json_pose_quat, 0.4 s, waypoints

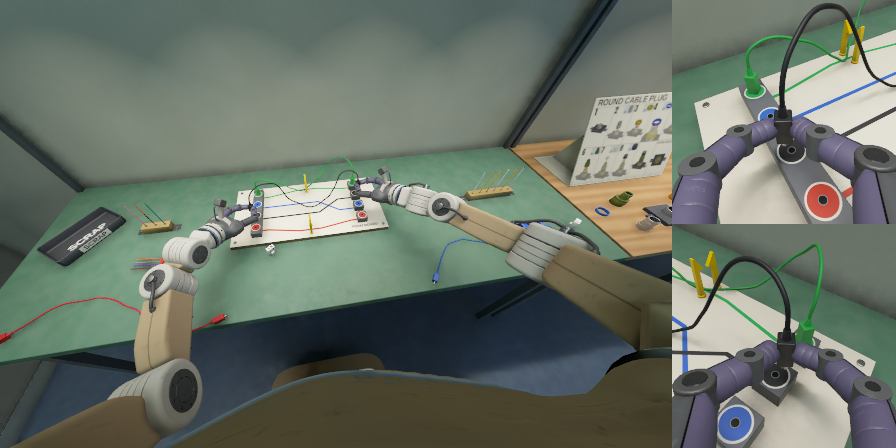R 649 -191 861, 80 47 -38, 53 -84 7, 6, tips 0 -10 146, 0 12 146. L 599 169 862, 84 -39 -38, -44 -90 -6, 6, tips 0 12 145, 0 -11 146. Base. Camera 96 -14 1369, 61 -11 -78, -17 -99 0
{"right": {"position": [0.649, -0.191, 0.861], "rotation": [0.128, -0.791, -0.247, -0.544], "gripper": 0.006, "thumb": [0.000, -0.010, 0.146], "index": [0.000, 0.012, 0.146]}, "left": {"position": [0.599, 0.169, 0.862], "rotation": [0.103, 0.804, -0.202, 0.549], "gripper": 0.006, "thumb": [0.000, 0.012, 0.145], "index": [0.000, -0.011, 0.146]}, "base": [0.000, 0.000, 0.000]}

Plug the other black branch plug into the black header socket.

{"right": {"position": [0.648, -0.185, 0.862], "rotation": [0.144, -0.791, -0.211, -0.556], "gripper": 0.000, "thumb": [0.000, 0.011, 0.134], "index": [0.000, -0.024, 0.122]}, "left": {"position": [0.600, 0.163, 0.863], "rotation": [0.127, 0.797, -0.181, 0.563], "gripper": 0.000, "thumb": [0.000, -0.012, 0.133], "index": [0.000, 0.023, 0.125]}}
